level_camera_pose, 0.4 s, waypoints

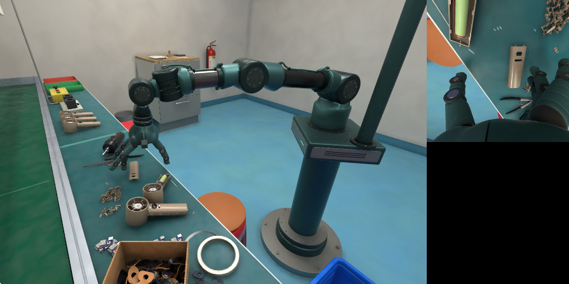R -233 410 630, -8 100 -3, -95 -8 -31, 124, tips 0 -72 145, 35 102 129, 12 70 147, -12 70 147, -35 102 129. Camera 446, 0 46 89, 100 -1 0
R442602407492600497405492469124t500500500i500500500m500500500r500500500l500500500

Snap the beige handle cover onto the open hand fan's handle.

R443606408494600498405494469095t500514500m500483500r500483500
